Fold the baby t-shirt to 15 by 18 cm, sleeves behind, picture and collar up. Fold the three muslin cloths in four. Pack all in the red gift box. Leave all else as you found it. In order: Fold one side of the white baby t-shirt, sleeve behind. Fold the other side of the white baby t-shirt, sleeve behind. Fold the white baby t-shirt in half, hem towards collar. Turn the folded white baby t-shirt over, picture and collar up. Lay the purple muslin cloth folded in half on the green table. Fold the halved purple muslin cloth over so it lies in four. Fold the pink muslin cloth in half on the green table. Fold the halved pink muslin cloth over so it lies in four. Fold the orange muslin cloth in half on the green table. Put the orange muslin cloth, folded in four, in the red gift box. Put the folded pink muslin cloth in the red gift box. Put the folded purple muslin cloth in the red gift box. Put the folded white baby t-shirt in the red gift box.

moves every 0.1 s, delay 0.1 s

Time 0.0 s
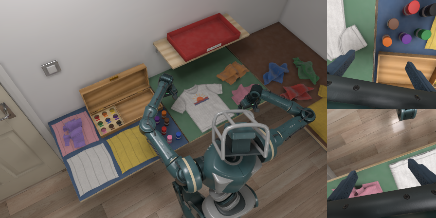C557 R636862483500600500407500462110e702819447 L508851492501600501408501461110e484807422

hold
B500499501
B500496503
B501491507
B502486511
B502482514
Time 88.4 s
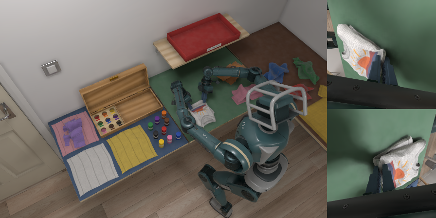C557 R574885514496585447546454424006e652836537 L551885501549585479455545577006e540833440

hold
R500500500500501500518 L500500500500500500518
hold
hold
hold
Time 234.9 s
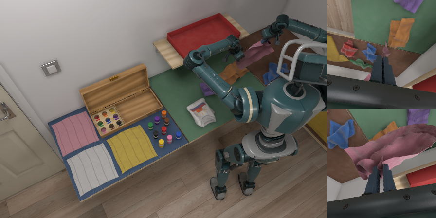C557 R655788561491596528405500470009e731754526 L618804540538590523448500585002e540744479

R502503500497491499500 L495487494493501511500e515480504
R502502499497491499500 L495485494493500510500e515481504
R502503499497491498500 L496485494493500511500
R501503500497491498500 L496486494494500511500
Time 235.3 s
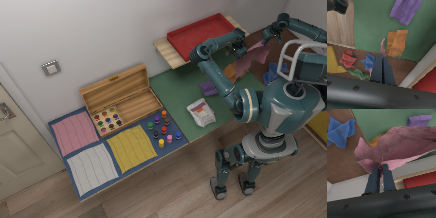C557 R656790561489597523410500457009e732755526 L616798537523596513449500586002e546735481

R501502500497493499500 L497489496495500508500
R501501500498495499500 L498492498497500505500
L499496499498500503500
hold
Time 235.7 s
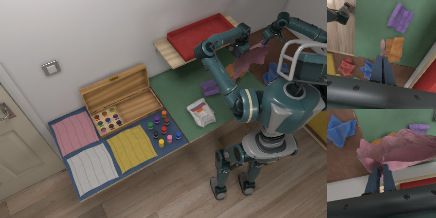C557 R656790561489598518414499449009e732756526 L615794536513599508449500586002e552730482

hold
hold
hold
hold
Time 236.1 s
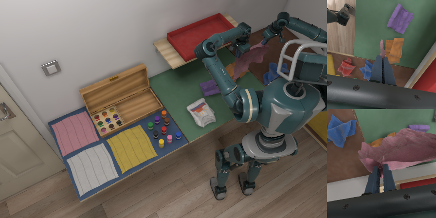C557 R656790561489598518414500449009e732756526 L615794536512599507449500586002e552730483

hold
hold
hold
hold
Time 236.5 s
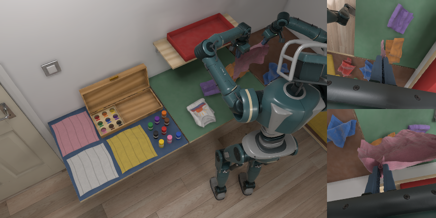C557 R656790561489598518414500449009e732756526 L615794536512599507449500586002e552730483

hold
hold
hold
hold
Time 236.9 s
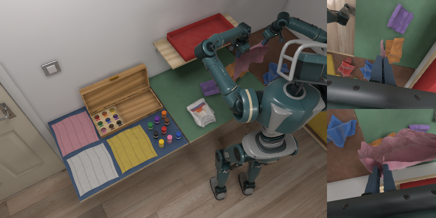C557 R656790561489598518414500449009e732756526 L615794536512599507449500586002e552730483

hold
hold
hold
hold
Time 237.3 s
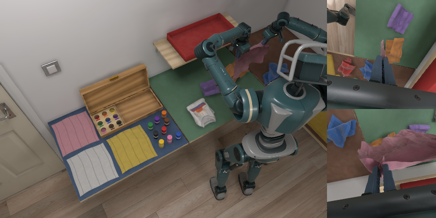C557 R656790561489598518414500449009e732756526 L615794536512599507449500586002e552730483

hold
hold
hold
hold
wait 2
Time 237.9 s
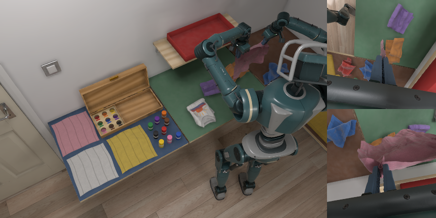C557 R656790561489598518414500449009e732756526 L615794536512599507449500586002e552730483

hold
L500501500
R500504500e500504500 L500504500e500503500
R500511500e500511500 L500511499e500510500
R500519500e501518500 L499519499e500517500
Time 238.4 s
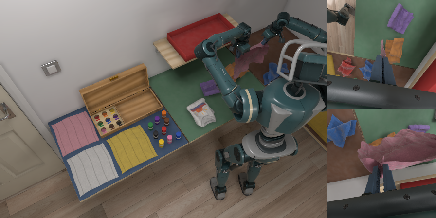C557 R656791561489598518414500449009e732757526 L615795536512599507449500586002e552730483

R501525501e501522500 L499525500e500521501
R501523501e501521500 L500523500e500521501
R500520500e500519500 L500520500e500520500
R500519500e500519500 L500519500e500520500
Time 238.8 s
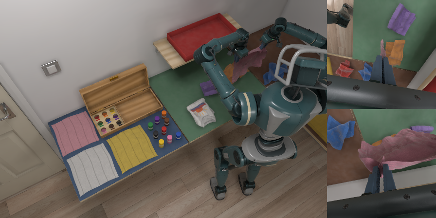C557 R656801561489598518414500449009e732765526 L615804536512599507449500586002e552739483

R500520500e500520500 L499519500e500520500
R500519501e500519500 L499519500e500519500
R500518500e500518500 L500518500e500518499
R501515500e500517500 L500515499e501518499
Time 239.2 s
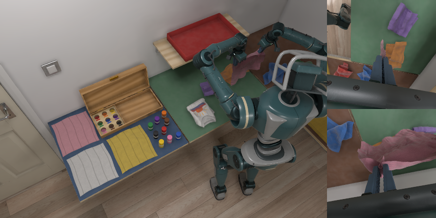C557 R656809561489598518414500449009e732774526 L615812536512599507449500586002e552747483

R501508500e499512499 L500509500e501513498
Le500506499
hold
hold
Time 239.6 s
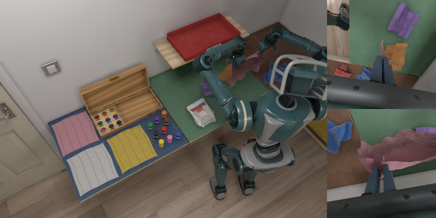C557 R656813561489598518414500449009e732779526 L615817536512599507449500586002e553753483

hold
hold
hold
hold
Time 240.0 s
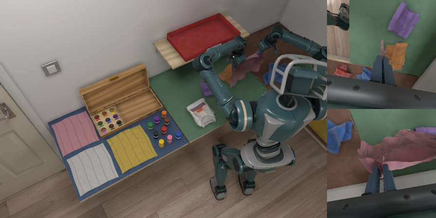C557 R656813561489598518414500449009e732779526 L615817536512599507449500586002e552753483

R505502498 L503500498500502500500
R510503495500501500500 L507501496500504500500
R515504492500502500500 L512502495500507501500
R518505490500503499500 L514502494500508501500
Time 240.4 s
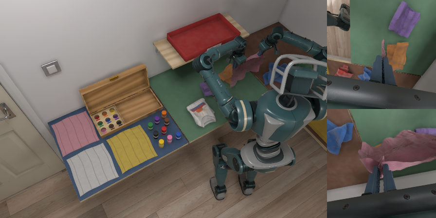C557 R658814560489598518414500449009e734779526 L616817535513599507451500587002e553753483

R519505488500503499500 L514503492500509500500
R518505487500503500500 L514503491499509500500
R517505487500503500500 L513503490499508500500
R517506487500503499500 L512503490500508500500
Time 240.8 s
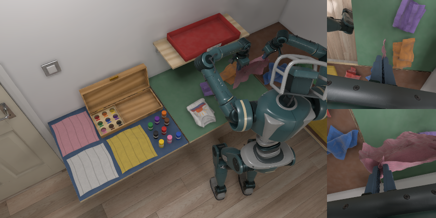C557 R665815556490598519412500452009e741781523 L621818533513599506461500592002e555753485

R515506485500503499500 L511503489500508500500
R514506484500503499500 L510504487500507501500
R513506483499503500500 L509504486500507501500
R513506483499503500500 L508503486500507500500
